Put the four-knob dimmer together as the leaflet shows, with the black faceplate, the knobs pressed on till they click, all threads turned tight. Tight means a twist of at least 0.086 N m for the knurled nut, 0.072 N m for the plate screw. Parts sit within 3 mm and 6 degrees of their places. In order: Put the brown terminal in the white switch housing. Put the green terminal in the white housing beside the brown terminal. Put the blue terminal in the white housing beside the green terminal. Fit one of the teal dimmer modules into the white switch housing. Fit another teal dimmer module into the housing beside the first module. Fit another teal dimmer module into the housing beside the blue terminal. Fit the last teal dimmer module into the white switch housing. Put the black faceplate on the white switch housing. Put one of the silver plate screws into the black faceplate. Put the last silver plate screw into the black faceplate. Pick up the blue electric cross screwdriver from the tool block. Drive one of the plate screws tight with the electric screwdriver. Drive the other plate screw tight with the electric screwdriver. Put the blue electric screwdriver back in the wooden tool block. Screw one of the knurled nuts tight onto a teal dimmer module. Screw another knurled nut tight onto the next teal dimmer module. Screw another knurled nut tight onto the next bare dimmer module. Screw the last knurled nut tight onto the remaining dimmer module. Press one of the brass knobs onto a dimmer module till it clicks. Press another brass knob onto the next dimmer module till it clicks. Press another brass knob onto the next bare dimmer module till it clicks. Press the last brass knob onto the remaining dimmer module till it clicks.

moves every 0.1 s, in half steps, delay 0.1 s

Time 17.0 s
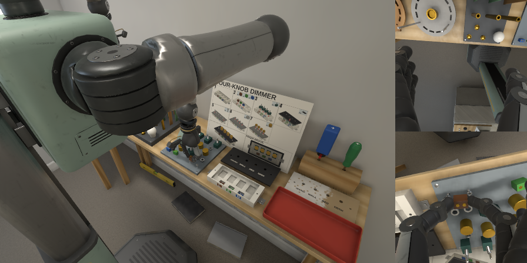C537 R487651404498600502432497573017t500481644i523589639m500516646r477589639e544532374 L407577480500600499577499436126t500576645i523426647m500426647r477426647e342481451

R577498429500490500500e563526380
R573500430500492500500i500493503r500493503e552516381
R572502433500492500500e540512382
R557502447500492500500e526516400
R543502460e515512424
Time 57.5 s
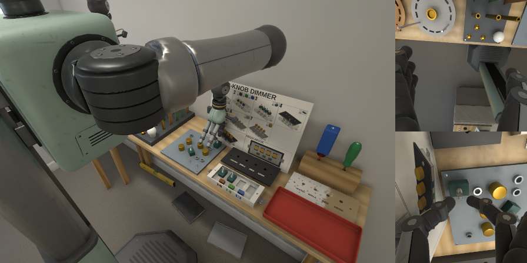C537 R517649433495600493436491423016t500482645i523603629m500516646r477598633e541537377 L407577480500600499577499436126t500576645i523426647m500426647r477426647e342481451

Rr500504496
hold
Rr500504496
hold
Rt500503500m500497500
Rt500504500m500495500
Rt500504500
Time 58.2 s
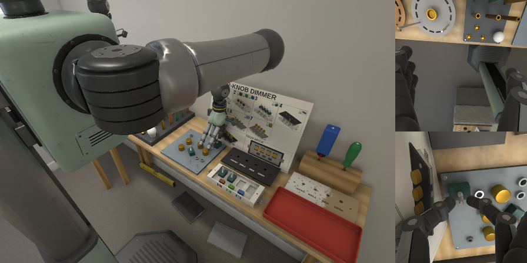C537 R517651433495600493436491423014t500484645i523603629m500515646r477598633e541539378 L407577480500600499577499436126t500576645i523426647m500426647r477426647e342481451

Rt500504500m500495500
Rt500504500m500495500
R501500497t500504500m500495500
Rt500504500m500498500
Rt500501499m500496498r500504496
Rt500504498i500497502m500491496r500502498
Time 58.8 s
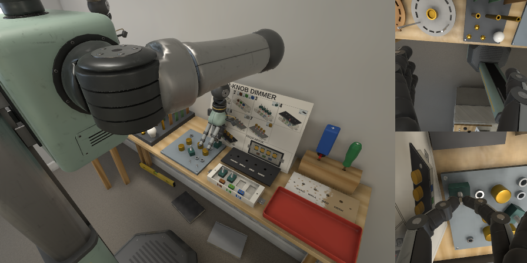C537 R517651433495600493436491423003t500489645i523603629m500509647r477598633e541539378 L407577480500600499577499436126t500576645i523426647m500426647r477426647e342481451

Rt500507496i500494505m500486493r500498501
R500488496i500494505m500487494r500496503
R498468496t500508497i500494505r500495504
R503448488i500494505r500497502
R509436467i500493505r500498501
R517444441i500493505
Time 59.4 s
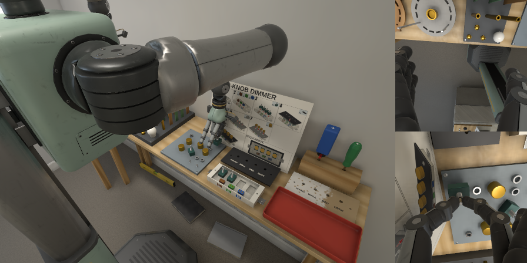C537 R517645432495600493436491423001t500489644i523595636m500508646r477590639e542535376 L407577480500600499577499436126t500576645i523426647m500426647r477426647e342481451

R528466418r500497502
R535486404i500495503r500495503
R536494402e542484421
R531498402
R528498403500502500500i500498501r500498501
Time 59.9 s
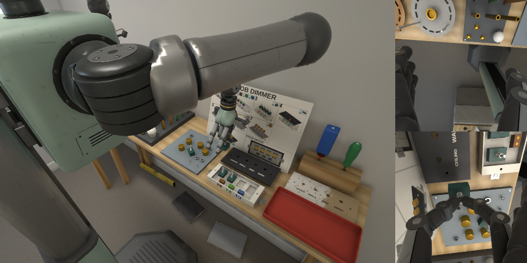C537 R525637411495600493436492423001t500489644i523586641m500508646r477585642e555528356 L407577480500600499577499436126t500576645i523426647m500426647r477426647e342481451

R528500403i500497501r500498501
R529502402
R528512405i500497501r500498501
R526526413i500496502
R518538434i500495502
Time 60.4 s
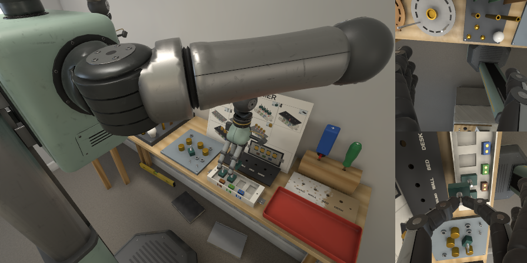C537 R534638385495600494436492424001t500489644i523582643m500508646r477583643e562528331 L407577480500600499577499436126t500576645i523426647m500426647r477426647e342481451

R509542467e503516483
R504534489
R500514500
hold
hold
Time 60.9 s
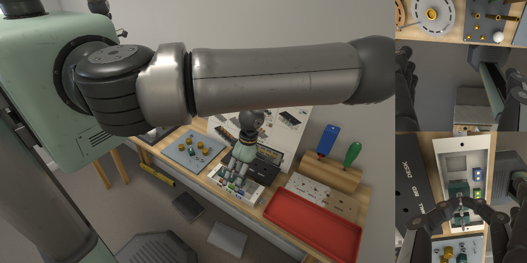C537 R537647376495600493436492424001t500489644i523577645m500508646r477582644e563532324 L407577480500600499577499436126t500576645i523426647m500426647r477426647e342481451

hold
hold
R499500498
R499504498500498500500
R499508498e499514498 Le505498502
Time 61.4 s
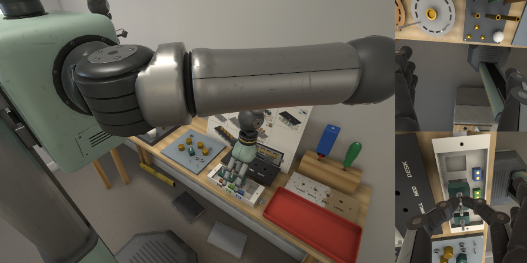C537 R536647376495600493436492424001t500489644i523577645m500508646r477582644e563532324 L407577480500600499577499436126t500576645i523426647m500426647r477426647e342481451

R499510498500498500500e500520496
R500510496e499520498
R501508497
R500508500
R498510501
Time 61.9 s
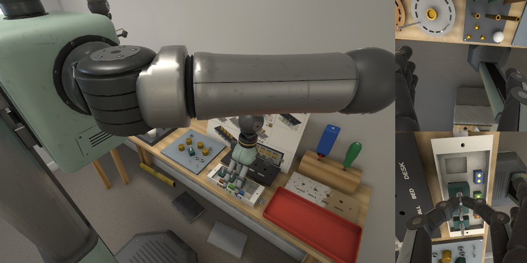C537 R536649376495600493437492423001t500489644i523577645m500508646r477582644e563536324 L407577480500600499577499436126t500576645i523426647m500426647r477426647e342481451

R499510498
R499508498
R499508498
hold
hold
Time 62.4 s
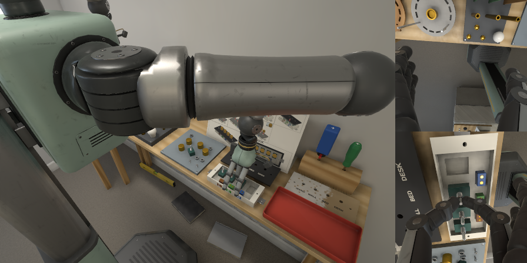C537 R536652376495600493437492423001t500489644i523577645m500508646r477582644e563537325 L407577480500600499577499436126t500576645i523426647m500426647r477426647e342481451

hold
Rt500504499m500494498
R499498498t500501500m500499500
Rt500499500m500501500
hold
Rt500499499m500501499
Rt500498500
Rt500494500i500502499m500505500r500501499
R499494498i500512494m500506500r500511493
R499478498t500496500i500517491r500513492
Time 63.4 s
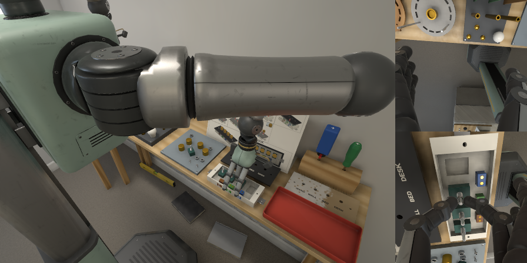C537 R536652376495600493437492423010t500485645i523578645m500512646r477582643e563537325 L407577480500600499577499436126t500576645i523426647m500426647r477426647e342481451

R495462503r500513491
R472464524i500513491r500511491
R449474546i500510492r500508493
R435486559r500506495e489498585
R431492565
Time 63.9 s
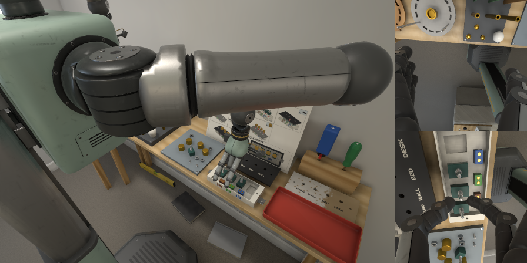C537 R529645383495600493437492423016t500482645i523599632m500516646r477600631e563535330 L407577479500600499577499436126t500576645i523426647m500426647r477426647e342481451

R429494566i500502498r500502499
R429496564
R426496563i500501499
R428496563
R426498563e453508588
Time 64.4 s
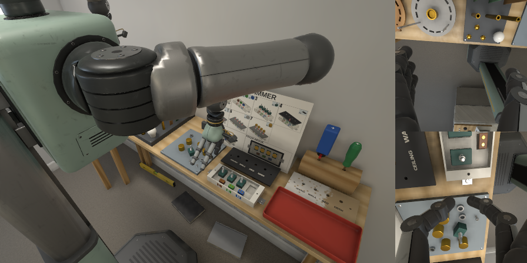C537 R509644402495600493437492423016t500482645i523602629m500516646r477603629e556537354 L407577480500600499577499436126t500576645i523426647m500426647r477426647e342481451

R428498563500502500500e451504580
R430496563e447508576
R437496558e450508563
R448496549e456504552
R464496532
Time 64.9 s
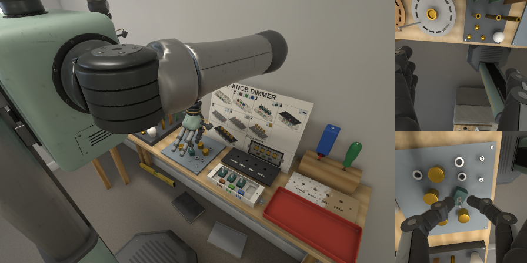C537 R489643419495600493436491424016t500482645i523602629m500516646r477603629e542539376 L407577480500600499577499436126t500576645i523426647m500426647r477426647e342481451

R483496515
hold
hold
hold
hold
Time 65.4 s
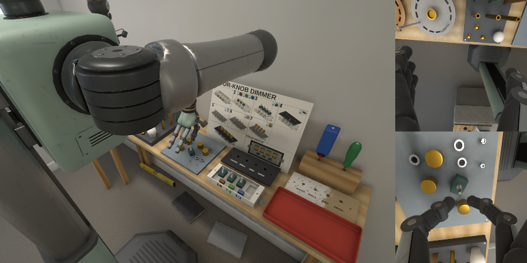C537 R486643423495600493436491424016t500482645i523602629m500516646r477603629e538539381 L407577480500600499577499436126t500576645i523426647m500426647r477426647e342481451

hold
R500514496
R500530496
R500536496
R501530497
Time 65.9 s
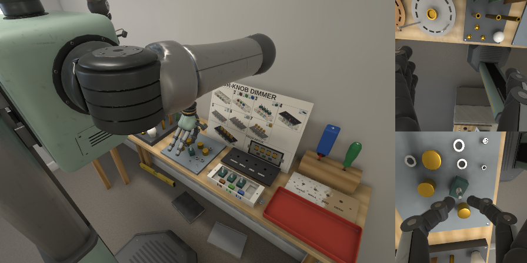C537 R486647422495600493436491423016t500482645i523602629m500516646r477603629e537542381 L407577480500600499577499436126t500576645i523426647m500426647r477426647e342481451

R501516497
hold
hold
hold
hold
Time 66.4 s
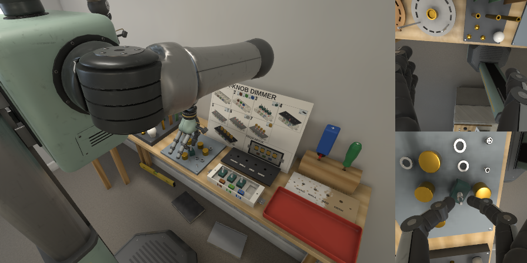C537 R486651422495600493436491424016t500482645i523602629m500516646r477603629e537544381 L407577480500600499577499436126t500576645i523426647m500426647r477426647e342481451

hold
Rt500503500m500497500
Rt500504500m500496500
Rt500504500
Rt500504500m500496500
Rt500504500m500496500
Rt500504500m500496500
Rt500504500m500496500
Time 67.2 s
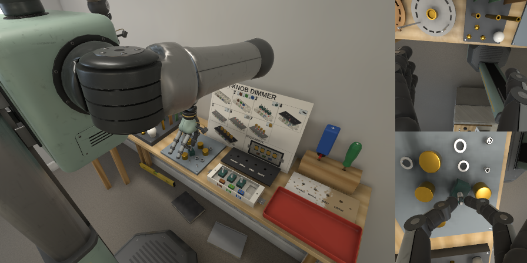C537 R486651422495600493436492424007t500487645i523602629m500511646r477603629e537544381 L407577480500600499577499436126t500576645i523426647m500426647r477426647e342481451

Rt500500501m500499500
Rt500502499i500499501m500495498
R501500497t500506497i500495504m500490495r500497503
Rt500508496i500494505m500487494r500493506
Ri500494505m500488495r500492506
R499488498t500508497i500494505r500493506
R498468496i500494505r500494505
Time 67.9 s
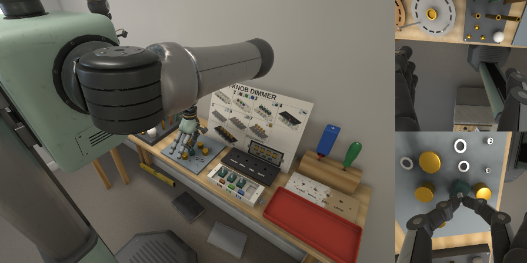C537 R486651422495600493436492424001t500490644i523597634m500508646r477597634e537544381 L407577480500600499577499436126t500576645i523426647m500426647r477426647e342481451

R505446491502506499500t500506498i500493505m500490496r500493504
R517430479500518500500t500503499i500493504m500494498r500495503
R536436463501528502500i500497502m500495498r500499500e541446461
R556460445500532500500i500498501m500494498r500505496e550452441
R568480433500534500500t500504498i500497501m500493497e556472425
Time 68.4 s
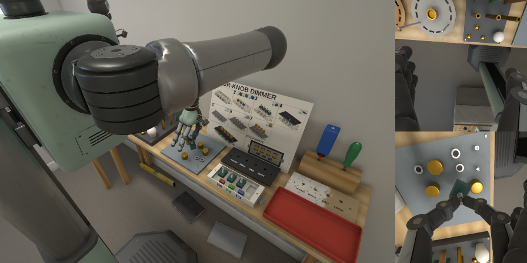C537 R490637419494600495427492432002t500489645i523588640m500509646r477585642e543535375 L407577480500600499577499436126t500576645i523426647m500426647r477426647e342481451

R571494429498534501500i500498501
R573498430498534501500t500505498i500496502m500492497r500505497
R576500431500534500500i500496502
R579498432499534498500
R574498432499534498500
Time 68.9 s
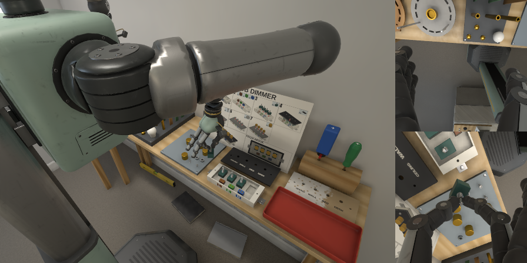C537 R511635401493600496409492459002t500489645i523584642m500509646r477589640e558532350 L407577480500600499577499436126t500576645i523426647m500426647r477426647e342481451

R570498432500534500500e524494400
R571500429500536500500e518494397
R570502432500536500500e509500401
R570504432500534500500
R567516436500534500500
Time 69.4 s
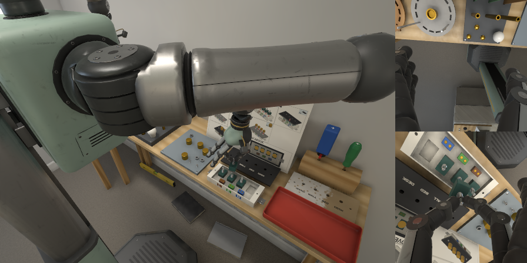C537 R529635384493600498401493488002t500489645i523582643m500509646r477591639e563531322 L407577480500600499577499436126t500576645i523426647m500426647r477426647e342481451

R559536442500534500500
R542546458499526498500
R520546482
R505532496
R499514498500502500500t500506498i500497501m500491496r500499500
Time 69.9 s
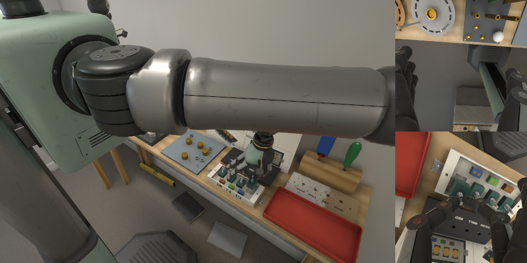C537 R545645370493600500402493516002t500489645i523582643m500509646r477591639e562536306 L407577479500600499577499436126t500576645i523426647m500426647r477426647e342481451

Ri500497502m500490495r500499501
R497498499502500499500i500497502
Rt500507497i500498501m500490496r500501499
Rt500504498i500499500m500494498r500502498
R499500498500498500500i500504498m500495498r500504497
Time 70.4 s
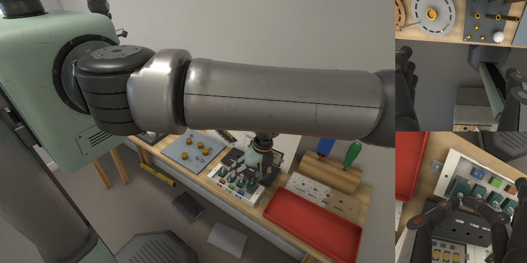C537 R545647370493600501402493517002t500489645i523580644m500508646r477588641e562537306 L407577480500600499577499436126t500576645i523426647m500426647r477426647e342481451

R498504496500496500500i500507497r500507495
R498508496500496500500i500507496
R499510498500496500500i500505497r500507495
R499510498
R499508498
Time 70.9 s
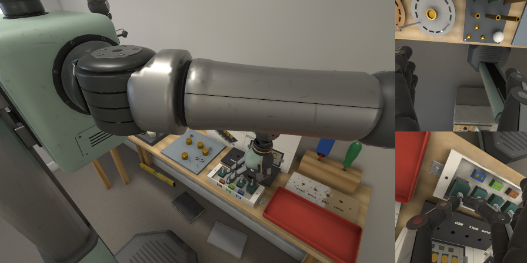C537 R545649369493600500401493514002t500489645i523585641m500509647r477589640e562537307 L407577480500600499577499436126t500576645i523426647m500426647r477426647e342481451

R497508499
R497510499
R499510498
R499508498
R500506500
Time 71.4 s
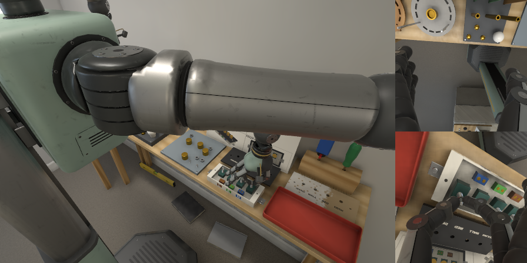C537 R545652369493600500401493514002t500489645i523587640m500509647r477590639e562539308 L407577480500600499577499436126t500576645i523426647m500426647r477426647e342481451

hold
R499498498
Rm500493497
hold
Ri500499501r500503498
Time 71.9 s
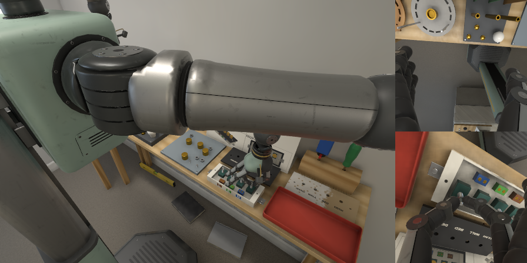C537 R545652369493600500401493514002t500489644i523587640m500509646r477590639e562539308 L407577480500600499577499436126t500576645i523426647m500426647r477426647e342481451

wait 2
Ri500499501
Rt500502499m500497499r500499500
R499498498t500499500i500501500m500501500r500499501
hold
Rt500499500m500501500r500499501
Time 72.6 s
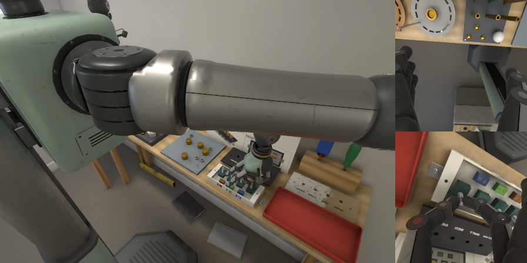C537 R545652369493600500401493514003t500489645i523586642m500509646r477591638e562539308 L407577480500600499577499436126t500576645i523426647m500426647r477426647e342481451

Rt500499500i500500499m500501500r500499500
Rt500498500i500499500m500502500
Rt500496500i500500499m500503500
R497494499t500497500i500504497m500503500r500505496
R497478499500498500500t500497500i500510493m500503500r500509494
R498464501500492500500i500511493r500514489
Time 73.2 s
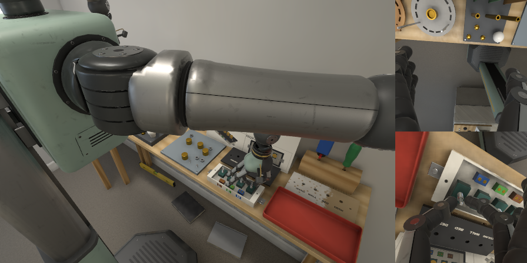C537 R545652369493600500401493514010t500485645i523587640m500513647r477587641e562539308 L407577480500600499577499436126t500576645i523426647m500426647r477426647e342481451

R500466509501480497500i500510493
R501478522501468497500i500508494r500508494
R502488532501464497500r500504497
R504494536501464497500r500504497
R503496534501464497500i500501499r500504496
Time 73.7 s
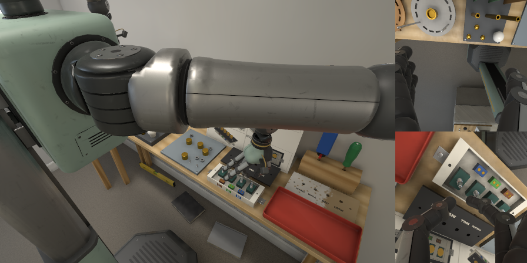C537 R545645373494600500400494495014t500484645i523600631m500515647r477597634e563536311 L407577479500600499577499436126t500576645i523426647m500426647r477426647e342481451

R503494534501462497500
R503496534501464497500r500504496e501488546
R504496536503464496500i500501499r500504496e500492547
R504496536502462495500r500504496e499494545
R502498537501464497500
